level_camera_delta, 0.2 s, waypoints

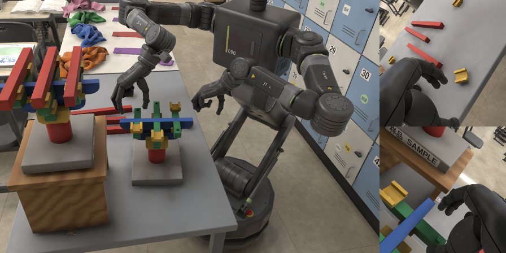R -146 563 844, 6 98 -17, -93 0 -37, 58, tips 15 10 124, 24 83 126, 6 83 126, -10 40 65, -21 40 57. L 105 659 992, 0 100 0, 96 0 -27, 58, tips 15 -10 124, 24 -83 126, 6 -83 125, -10 -40 66, -21 -39 59. Base. Camera 1571, 3 60 80, 100 -5 0

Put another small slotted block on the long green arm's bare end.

R489518555503480501501t500499500i500500500m500500500r500500501l500500502 L500500500500500500501t500500500i500500500m500499500r500500500l500500500 B500500500
